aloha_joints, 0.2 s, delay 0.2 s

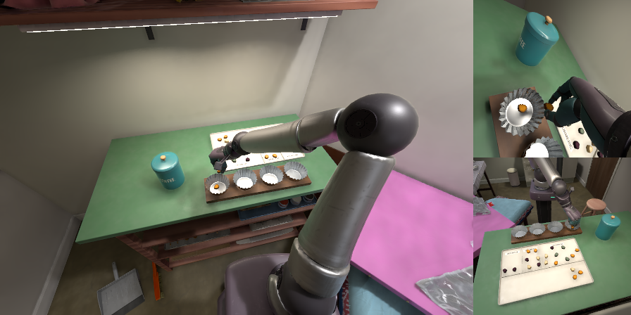R joints 24 32 49 111 -12 15 -25, 498 202 92, 1 -1 -100, 64 77 0, 6, tips 15 32 124, 15 61 126, 7 45 67, -10 41 59, -21 41 53. Torso joints 647. Base. Camera 20 150 691, 67 -3 -74, -5 -100 0
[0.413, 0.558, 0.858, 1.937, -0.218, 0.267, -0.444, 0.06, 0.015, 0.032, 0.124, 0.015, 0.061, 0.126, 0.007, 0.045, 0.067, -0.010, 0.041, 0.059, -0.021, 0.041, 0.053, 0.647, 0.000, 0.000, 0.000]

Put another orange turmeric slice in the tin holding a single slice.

[0.448, 0.658, 0.879, 2.016, -0.261, 0.182, -0.551, 0.00, 0.015, 0.039, 0.123, 0.017, 0.053, 0.124, 0.007, 0.044, 0.067, -0.010, 0.042, 0.059, -0.021, 0.041, 0.053, 0.647, 0.000, 0.000, 0.000]
